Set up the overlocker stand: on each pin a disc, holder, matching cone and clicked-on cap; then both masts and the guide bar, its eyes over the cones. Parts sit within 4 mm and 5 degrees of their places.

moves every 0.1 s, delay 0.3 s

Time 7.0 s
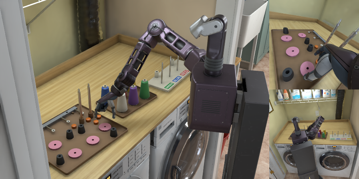C531 R465745598497593462400499506047t513498604i513580605m505536562r492534555l482533550e527660646

R501499498
hold
hold
hold
hold
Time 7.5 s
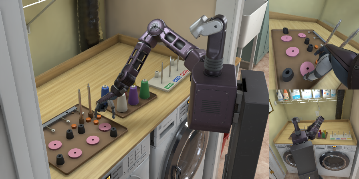C531 R465745598497593463400499507047t513498604i513580605m505536562r492534555l482533550e527660646

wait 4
R500510500e491498492
R501519500e483495484
R501517499e484496485
R501508498
hold
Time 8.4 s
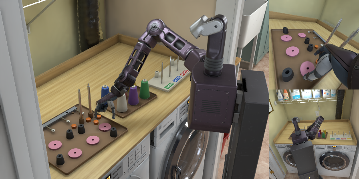C531 R465747598497593463400499507047t513498604i513580605m505536562r492534555l482533550e526660646

hold
hold
hold
hold
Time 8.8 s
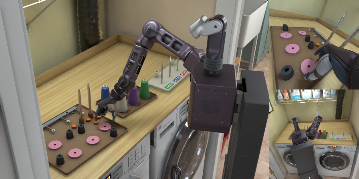C531 R465750598497593462400499506047t513498604i513580605m505536562r492534555l482533550e522659642

hold
R501498499e502499499
Re503499498
Re504500498
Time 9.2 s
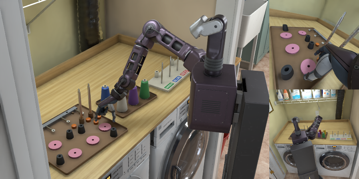C531 R465750598497593463400499506047t513498604i513580605m505536562r492534555l482533550e522659642

Re505501497
Re506501496
Re507502495
Re507502495
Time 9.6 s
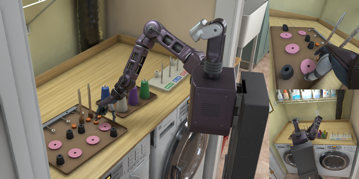C531 R465750598497593463400499506047t513498604i513580605m505536562r492534555l482533550e523659641

Re507502495
Re507502495
R501500498e506503495
Re505503496
